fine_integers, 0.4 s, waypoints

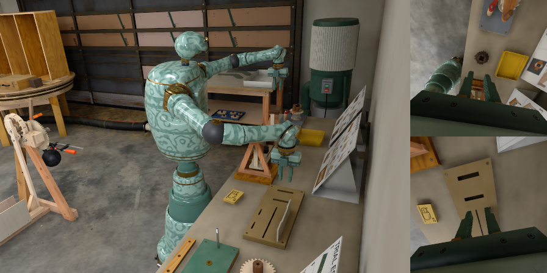R 515 -363 144, 0 0 -100, 96 -28 0, 28. L 500 410 306, 0 0 -100, 96 -28 0, 24. Base. Camera 437 -1552 872, -19 89 -41, 98 17 -7
51460,-36335,14393,-25131,-18810,-28,2780,49963,40963,30563,-25164,-18793,-59,2382,0,0,0

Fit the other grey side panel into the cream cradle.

50242,-52535,10549,-25178,-18830,-4,2780,49956,40962,30567,-25177,-18785,-55,2382,-1,8,1
